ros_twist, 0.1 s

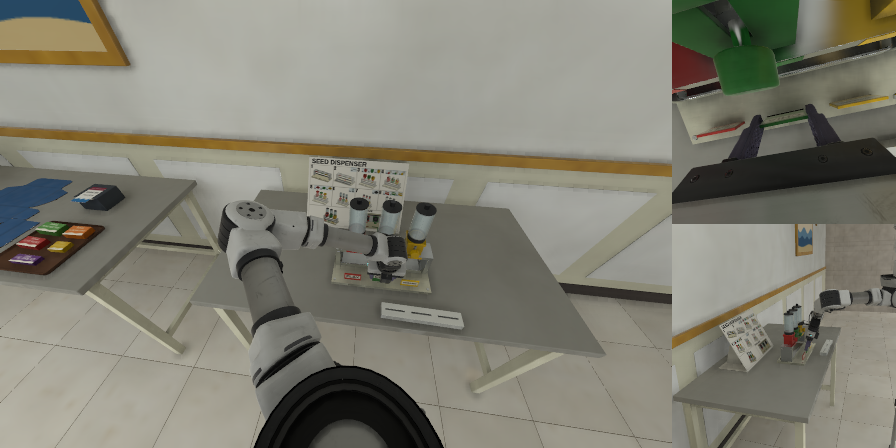R 706 -95 52, 28 -1 -96, -1 -100 0, 59. Base. Head 7 44. Camera 252 10 720, 72 9 -69, 12 -99 0

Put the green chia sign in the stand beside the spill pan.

twist: {linear: {x: 0.000, y: 0.001, z: -0.022}, angular: {x: 0.00, y: 0.00, z: 0.00}}
gripper: {position: 0.051}
cmd_vel: {linear: {x: 0.000, y: 0.000}, angular: {z: 0.00}}
head: {pan: 0.00, tilt: 0.00}
